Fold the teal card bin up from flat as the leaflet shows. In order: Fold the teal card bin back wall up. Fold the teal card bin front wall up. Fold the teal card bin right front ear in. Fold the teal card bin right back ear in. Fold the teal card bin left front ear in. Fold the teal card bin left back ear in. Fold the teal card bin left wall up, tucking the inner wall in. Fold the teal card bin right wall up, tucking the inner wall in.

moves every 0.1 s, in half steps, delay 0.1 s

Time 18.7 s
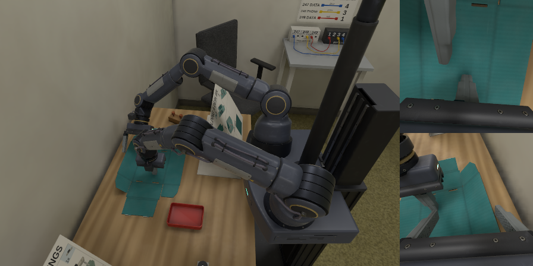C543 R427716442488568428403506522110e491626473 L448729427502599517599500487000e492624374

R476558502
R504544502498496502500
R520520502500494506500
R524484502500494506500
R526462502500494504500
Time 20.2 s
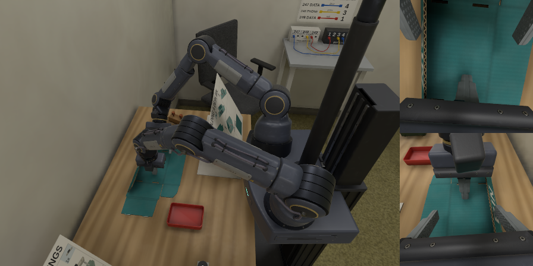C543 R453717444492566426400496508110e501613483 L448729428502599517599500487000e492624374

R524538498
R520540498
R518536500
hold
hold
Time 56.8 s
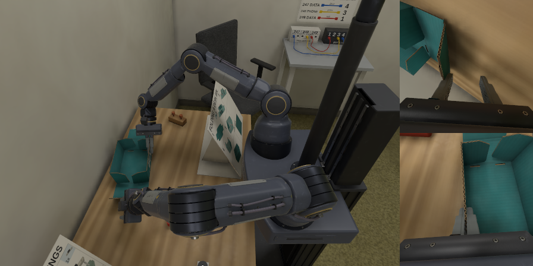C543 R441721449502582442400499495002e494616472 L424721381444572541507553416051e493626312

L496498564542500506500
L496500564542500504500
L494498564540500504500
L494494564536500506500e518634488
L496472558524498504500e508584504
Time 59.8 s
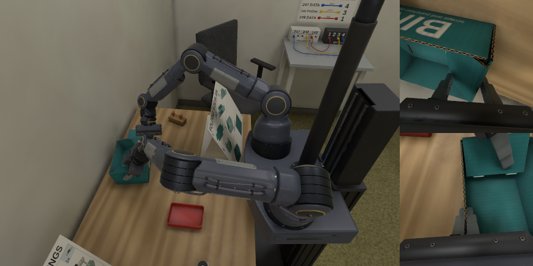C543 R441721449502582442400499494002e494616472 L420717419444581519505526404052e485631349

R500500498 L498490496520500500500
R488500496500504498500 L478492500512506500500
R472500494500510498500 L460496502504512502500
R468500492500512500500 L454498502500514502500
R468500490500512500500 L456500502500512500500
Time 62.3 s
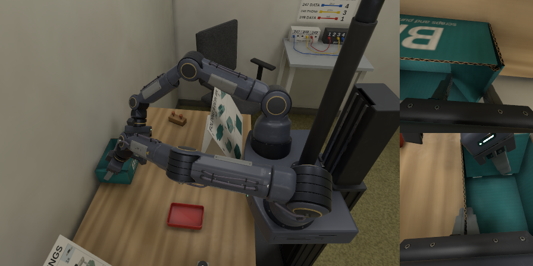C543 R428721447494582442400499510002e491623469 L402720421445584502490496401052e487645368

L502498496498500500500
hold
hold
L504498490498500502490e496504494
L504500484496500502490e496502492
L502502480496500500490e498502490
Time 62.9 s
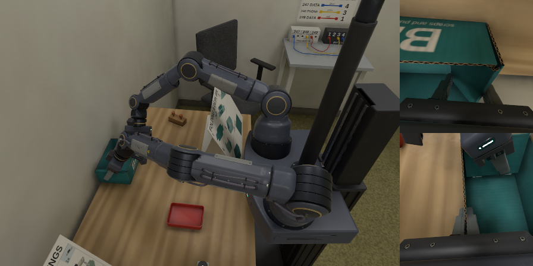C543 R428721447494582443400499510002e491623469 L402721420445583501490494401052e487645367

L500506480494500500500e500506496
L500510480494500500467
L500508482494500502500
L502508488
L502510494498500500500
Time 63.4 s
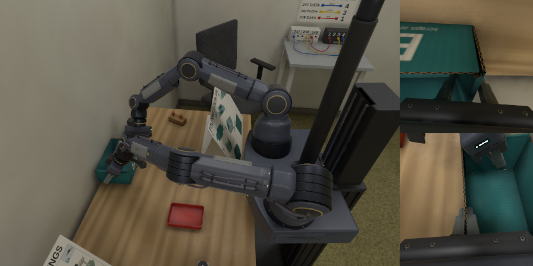C543 R428721447494582443400499510002e491623469 L402723415444583497490489401042e486645366

L502510498
L502508494
L502510498
L502512496
L502514496496498500496
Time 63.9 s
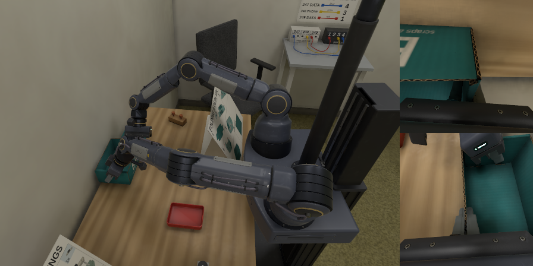C543 R428721447494582443400499510002e491623469 L401723415444583498489491401013e486646365

L502518496
L502524496
L502532496
L504538496
L504544496
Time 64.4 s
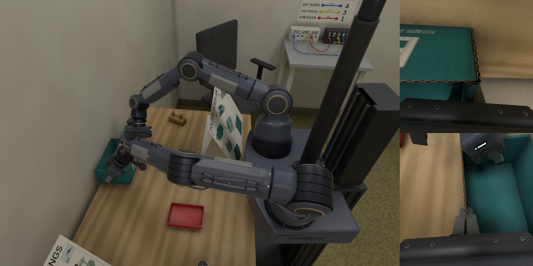C543 R428721447494582443400499510002e491623469 L401724416444583500489492401013e486647365

hold
hold
hold
L504536494490498500510
L504536494488498500500
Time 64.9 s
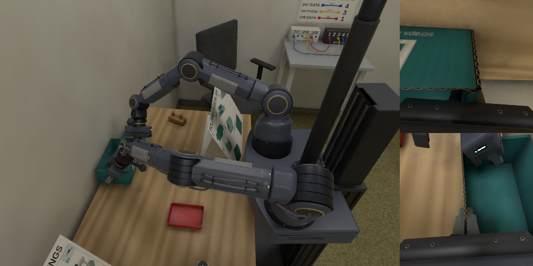C543 R428721447494582443400499510002e491623469 L401725416444583500489492401012e486648365

L504538494
hold
hold
L502532498496498504492
hold
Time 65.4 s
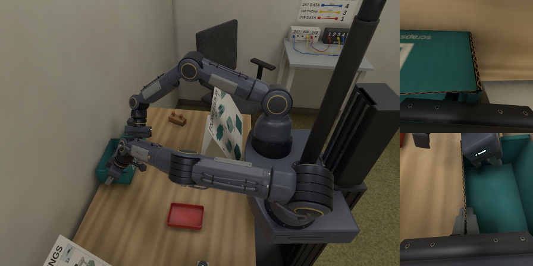C543 R428721447494582443400499510002e491623469 L402726415446584496489488401022e487649368

hold
hold
hold
R500500500500498500540 L502510498498498506492
R500500502500498500540 L502494500500498506500
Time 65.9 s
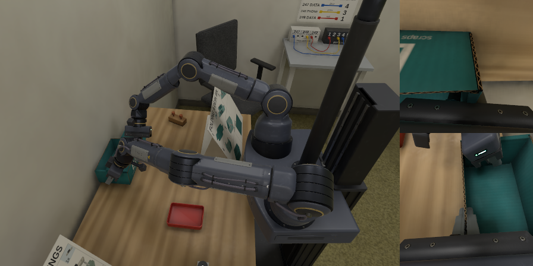C543 R428721447494582442400499510002e491623469 L402726415447585498489491401013e487649367

R500498502500498500540 L502490500496498508500
R502498500500498500540
R504490502500500500531
R502480510
R504454530 L502504496492500504505
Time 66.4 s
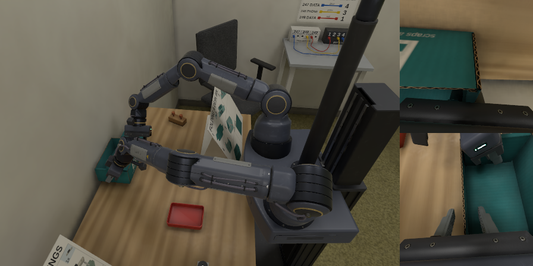C543 R427719448494581442400499509052e491622470 L402724416446584499489492401011e486646365

R502430548502498502500
R496432556510482510500 L502504496
R486450560520464516500
R478470562526454520500 L506504496492498504500
R476482564528450522500 L512504494492496504500
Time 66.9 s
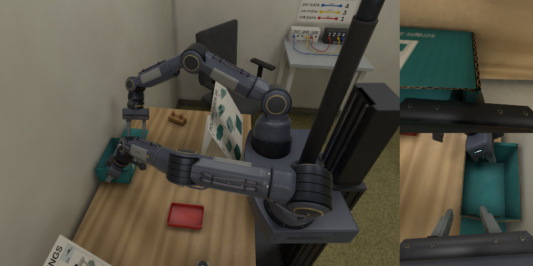C543 R425705463497588452401489487052e494617472 L402724416446584499490492401011e486646365

R480496568528448522500 L518504494492496504500
R486504568526448522500 L524504494492494504500
R492510556522458518500 L524504494492496502500
R498510540516468514500 L522504494492498502500
R500510534514472512500 L522504492492498502500
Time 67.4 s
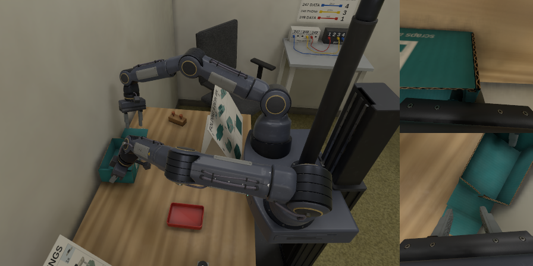C543 R421706478497595469417481448052e492621473 L406724415445584497494492400011e486643364

R500510532514472512500 L524504494492498502500e500500504
R500510532514472512500 L524504494492498502500
R500510532514472512500 L524504494492498502500
R500508534514470514500 L524502494492498502500
R498508532512472512500e498506500 L526504494492498502500
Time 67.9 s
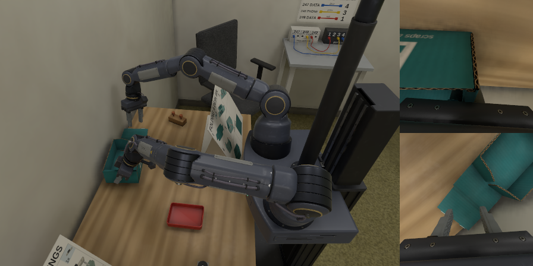C543 R420709489492598481439480423052e493622475 L412725414445584494499492400011e486639362

R498510530512472512500 L524504494492498502500
R498514530514472512500 L524504494492498500500
R498512532514472514500 L522502494492498500500
R498514534514470514500 L524502496
R498526542518462518500 L526502494492498502500
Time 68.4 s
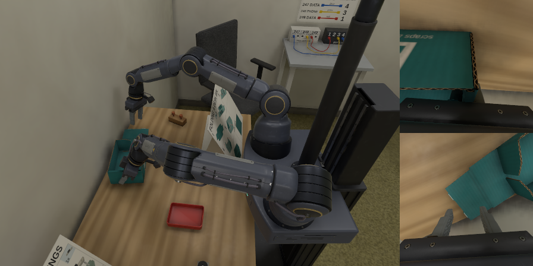C543 R419713498485598490464485408052e494622476 L417725414446584492503492400011e486636362

R496538550522452522500 L524504494492498502500
R496544556524448526500 L522504494492498500500
R496546552522452526500 L518504496
R500542530514470516500 L512502496
R502538510
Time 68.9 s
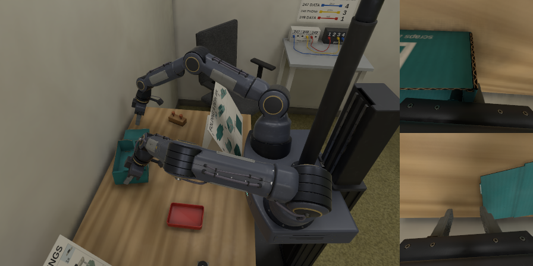C543 R418725511468595498505499400052e497626485 L421725413446584490507492401011e486634362

R500526498
R502520498
R504510500
hold
hold
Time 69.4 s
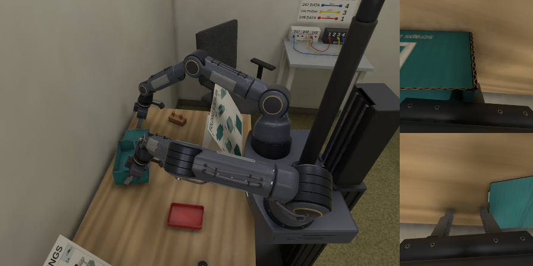C543 R418729511468595498506500400052e496629485 L421724413446584490507492401011e486634362

L504512498
L504518498
L504516496492502502500
L504510496
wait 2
R488500494500496498500
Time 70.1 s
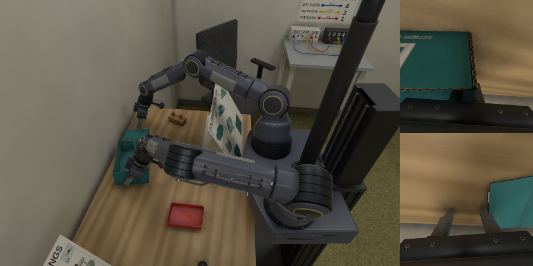C543 R418729511468595498506500400052e496629485 L421726413447584491506493400011e486635361

R474498490500492498500
R478498486
R492500486
R502500486
R502496486
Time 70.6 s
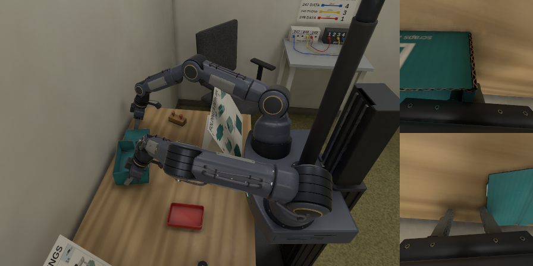C543 R414729508469595497509500400052e494632484 L421726413447584491506493400011e486635361

R502484486
R502470486
R502462482
R504460478
R504458472
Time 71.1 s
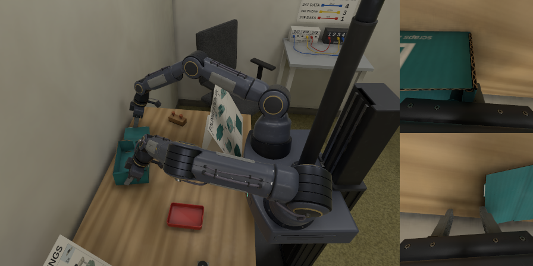C543 R414723507468595498509501400051e495626482 L421726413447585491506493400011e486635361

R504464472
R502494490
R500530514
R498548524
R500546518
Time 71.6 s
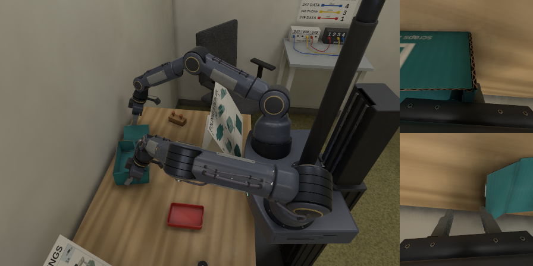C543 R414721506468595498509500400051e496625482 L421726413447585491506493400011e486635361

R502528504
R502508492498500500500
R502496486490500498500
R502496486480500498500
R502492484476500502500
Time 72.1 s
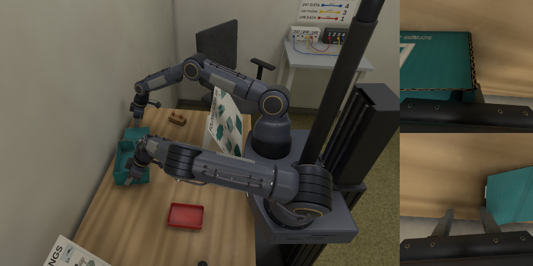C543 R414727507469595493509495401051e495633486 L421726413447585491506493400011e486635361

R502488484476500504500
R502484482478502504500
R502486480478502504500
R500486476478502504500
R500490474478502506500
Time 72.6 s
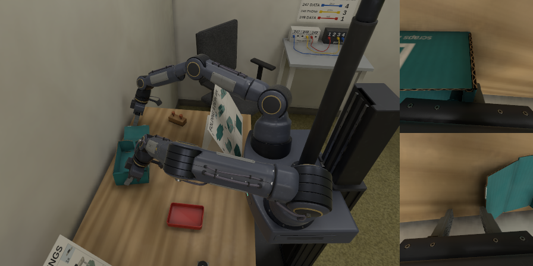C543 R414724506467591476508478403051e498635491 L421726413447585491506493400011e486635361

R500490472478502506500
R502492470478502504500
R502494466478502504500
R502496466480502504500
R504494470480502504500
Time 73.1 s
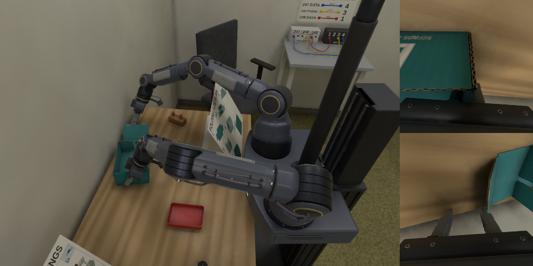C543 R414721499461583459508459409052e501637495 L421726413448585491506493400011e486635361

R504494468480502504500
R504496470480502504500
R502498470480504504500
R502498466480504504500
R502500464480504504500
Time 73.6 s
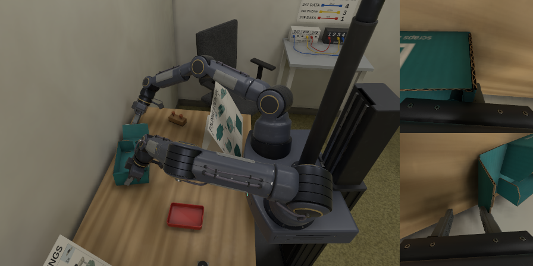C543 R414720493457573446507443418052e503640499 L421726413447585491506493400011e486635361

R502500466480504504500
R502500466480504504500
R502498466480504504500
R504498468482504504500
R502498466480504504500
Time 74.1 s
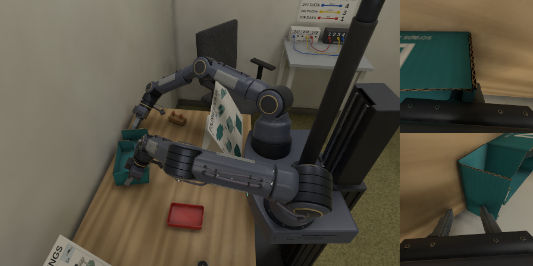C543 R415720484453560435506429430052e505643501 L421726413448585491506493400011e486635361

R502500466480506502500
R502500466482506502500
R504494464482504502500
R506472460488502502500
R506448452498502502500
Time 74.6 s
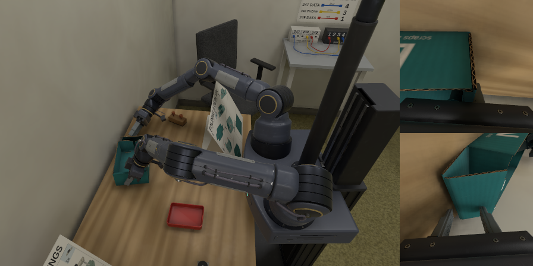C543 R415720476449547428505418443052e507644504 L421726413448585491506493400011e486635361

R506442438516500502500
R506454432528498502500
R506474456522498502500
hold
hold
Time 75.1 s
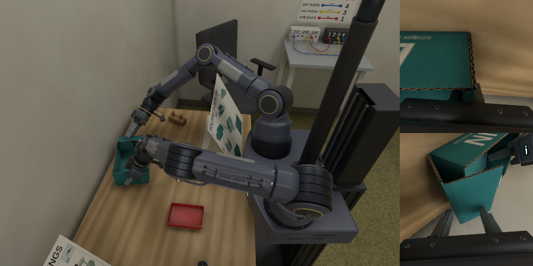C543 R416710463448556436506427432052e508628502 L421726413447584491505493400011e486635361

hold
hold
R504500478516500502500
R506502460532500502500
R506508462540500504500
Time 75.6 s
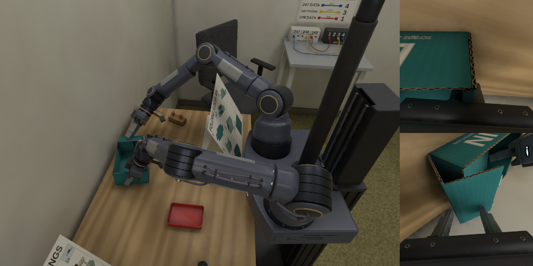C543 R416710461447560440507432427052e507623499 L421726413447585491505493400011e486635361

R504518480540500504500
R502526490540500504500
R500526492540500504500
R502522494540500502500
R502518494540500502500
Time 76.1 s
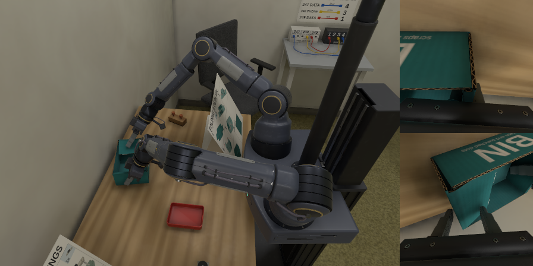C543 R417716457445575464509463408052e502614487 L421726413447585491505493400011e486635361

R502514494540500504500
R502514496540500504500
R502512500540502504500
R502510504536502504500
R502504502524500502500
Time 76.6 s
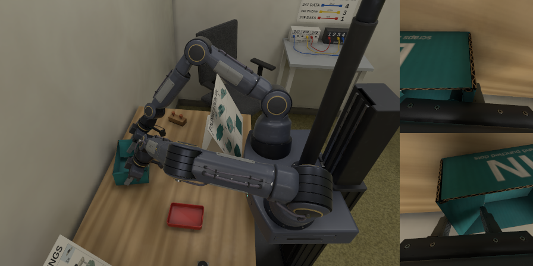C543 R417719456442581493509498400052e496608463 L421726413448585491505493400011e486635361

hold
hold
hold
R502500508502500500460
R502500516504500500460
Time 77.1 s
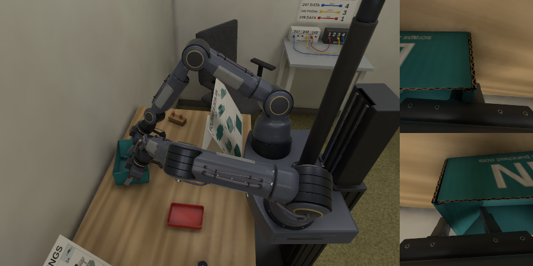C543 R417720456442581499509505401052e495607460 L421726413447585491505493400011e486635361

R500504520506500500460
R500506520506500500500
R500508518506500500460
R500508516508502502500
R498512516
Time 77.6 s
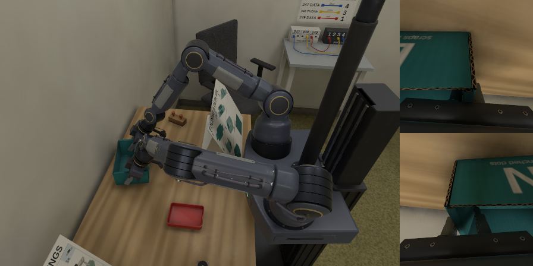C543 R417721460442581501510508401026e495608460 L421726414447585491505493400011e486635361

R500518512
R502520504 L502506494
R502522504506502500500
R502524504506502500497
R502526504504502500505
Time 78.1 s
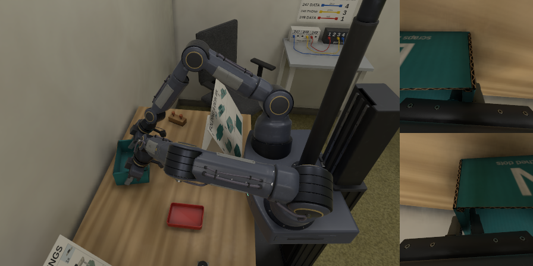C543 R416721461441581501510509401013e495609462 L421726413448585492505493400011e486635361

R502526504
R502526504506504498500
R504530504
R504536504
R504544504
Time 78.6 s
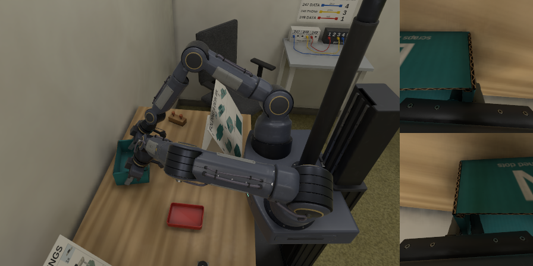C543 R416722461441580501510509401013e494611463 L421726413448585492505493400011e486636361

R504546504
R506542504
hold
hold
R506534504
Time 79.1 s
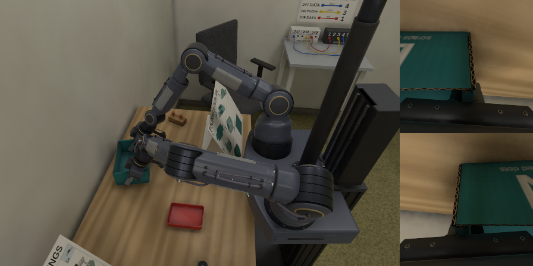C543 R416725461441581500511508401013e494612463 L421726413448585492505493400011e486636361

hold
hold
R506534504508504500510
hold
R506534506510504500500
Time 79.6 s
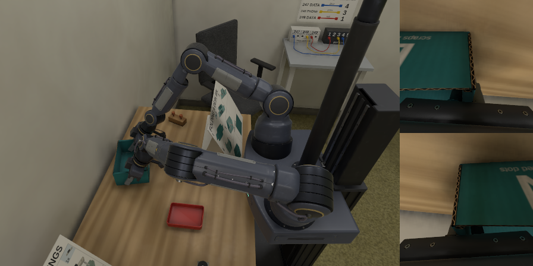C543 R416725461441581500511508401013e493612463 L421726413448585492505493400011e486636361

R506536506
hold
R504532500506502502492
hold
hold
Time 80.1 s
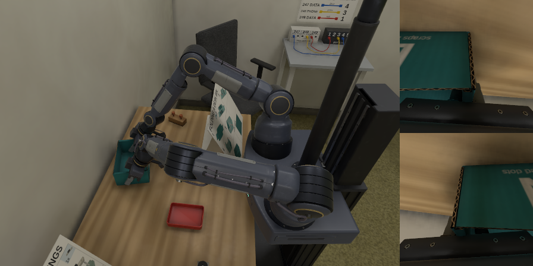C543 R416726462443582504510512401023e492612458 L421726413448585491505493400011e486636361

hold
hold
hold
hold
R502520502502504506516 L500506494490500506521
R502514502500504506500
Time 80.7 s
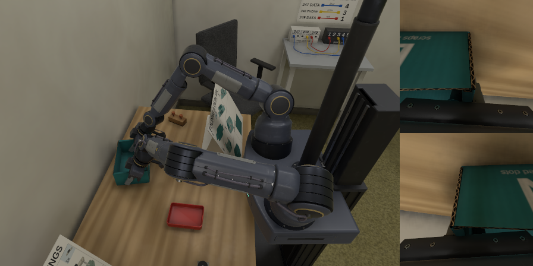C543 R416726462444583503511511401016e492612458 L421726413448585492505493400011e486635361

R502508500 L500504494
R502502500500504508500 L500502494
R502496496496502506500 L500498498496500506500
R504486494490502504500 L502488500504500506500
R504464494486502504500 L502466502512498504500
